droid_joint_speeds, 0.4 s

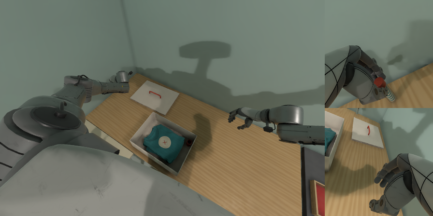R joints 85 55 -128 101 39 3 52, 605 -172 200, -9 5 -99, 50 86 0, 37, tips 14 24 134, 25 78 135, 6 78 135, -11 78 132. L joints 35 56 -70 54 26 -59 130, 620 718 90, 16 18 -97, -3 -98 -19, 17, tips 15 -32 134, 25 -64 136, 7 -66 136, -11 -60 131. Torso joints 904. Base. Head 28 54. Camera 121 36 813, 51 27 -81, 47 -88 0

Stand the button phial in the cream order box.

[0.00, 0.00, 0.00, 0.00, 0.00, 0.00, 0.00, 0.63, 0.000, 0.000, 0.000, 0.000, 0.000, 0.000, 0.000, 0.000, 0.000, 0.000, 0.000, 0.000, 0.04, 0.10, -0.06, 0.15, 0.05, -0.06, 0.03, 0.97, 0.000, 0.000, 0.000, 0.000, 0.000, 0.000, 0.000, 0.000, 0.000, 0.000, 0.000, 0.000, -0.001, 0.000, 0.000, 0.000, 0.00, 0.00]
